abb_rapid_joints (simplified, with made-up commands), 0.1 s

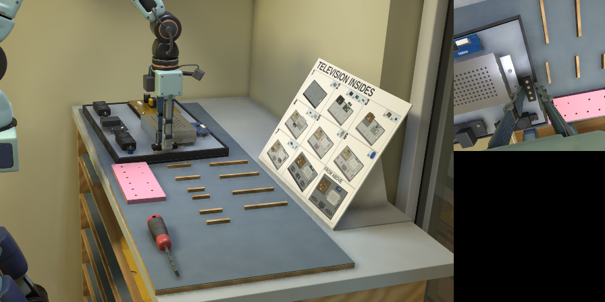R joints -14 25 -11 117 8 38 -5, 455 35 68, 1 1 -100, 5 -100 0, 28. Torso joints 397. Base. Camera 57 -1533 644, 32 88 -35, 95 -32 4
MoveAbsJ [-13.9,25.4,-11.2,117.2,8.2,37.7,-5.4], v10, fine, tool0;
g_MoveTo 28.0;
Set_torso [397.1];
Set_base [0.0,0.0,0.0];

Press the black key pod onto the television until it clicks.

MoveAbsJ [-14.2,23.8,-11.5,116.6,7.7,39.8,-5.0], v80, fine, tool0;
Set_base [0.0,0.1,0.0];
